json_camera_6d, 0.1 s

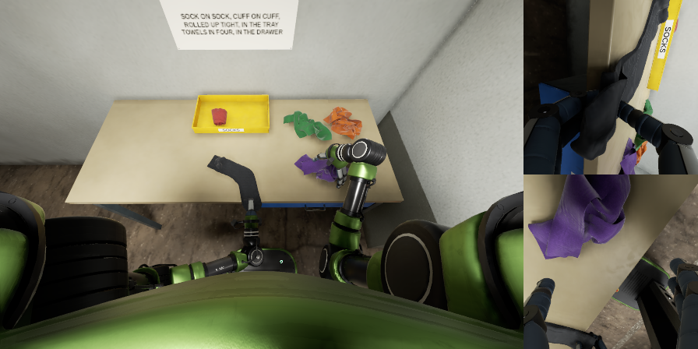R 275 -14 793, 0 45 89, 61 71 -36, 126, tips 0 -75 145, 12 74 147, -12 74 146. L -47 128 881, -3 -58 81, -2 -81 -58, 10, tips 0 12 142, 12 -15 144, -12 -16 144. Base. Head 0 63. Camera 1674, 0 -45 -89
{"right": {"position": [0.275, -0.014, 0.793], "rotation": [0.794, -0.542, 0.275, 0.608, 0.707, -0.361], "gripper": 0.126, "thumb": [0.000, -0.075, 0.145], "index": [0.012, 0.074, 0.147], "middle": [-0.012, 0.074, 0.146]}, "left": {"position": [-0.047, 0.128, 0.881], "rotation": [-0.999, 0.034, -0.017, -0.017, -0.812, -0.583], "gripper": 0.010, "thumb": [0.000, 0.012, 0.142], "index": [0.012, -0.015, 0.144], "middle": [-0.012, -0.016, 0.144]}, "base": [0.000, 0.000, 0.000], "head": [0.000, 1.100]}

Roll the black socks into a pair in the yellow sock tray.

{"right": {"position": [0.275, -0.014, 0.793], "rotation": [0.794, -0.542, 0.276, 0.608, 0.706, -0.363], "gripper": 0.126, "thumb": [0.000, -0.075, 0.146], "index": [0.012, 0.074, 0.147], "middle": [-0.012, 0.074, 0.146]}, "left": {"position": [-0.047, 0.124, 0.872], "rotation": [-0.999, 0.034, -0.017, -0.017, -0.808, -0.589], "gripper": 0.013, "thumb": [0.000, 0.015, 0.144], "index": [0.012, -0.015, 0.145], "middle": [-0.012, -0.015, 0.145]}, "base": [0.000, 0.000, 0.000], "head": [0.001, 1.099]}
